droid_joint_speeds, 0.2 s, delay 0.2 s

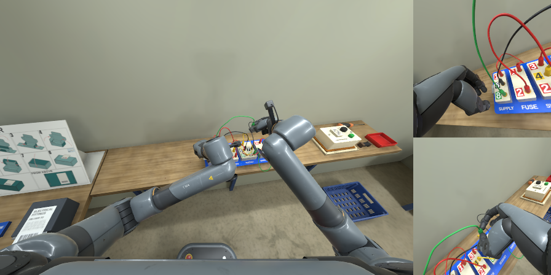R joints 6 35 -18 137 9 -85 106, 543 -191 230, 47 55 -69, 64 -75 -16, 0, tips 16 36 108, 25 57 109, 6 45 63, -14 43 56. L joints 28 13 -57 109 -8 -112 91, 483 1 98, 3 -4 -100, -84 -54 0, 20, tips 17 -29 124, 25 -64 125, 6 -67 125, -13 -40 67. Torso joints 720. Base. Head 0 48. Camera 129 0 623, 67 0 -74, 0 -100 0

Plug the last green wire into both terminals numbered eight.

[0.00, 0.00, 0.01, 0.00, 0.01, 0.01, 0.00, 1.00, 0.000, 0.000, 0.000, 0.000, 0.000, 0.000, 0.000, 0.000, 0.000, 0.000, 0.000, 0.000, 0.08, -0.11, -0.02, -0.17, 0.01, 0.03, 0.03, 0.85, 0.003, -0.020, -0.002, -0.001, 0.005, 0.002, 0.000, 0.010, -0.002, 0.000, 0.000, 0.000, 0.000, 0.000, 0.000, 0.00, 0.00, 0.00]
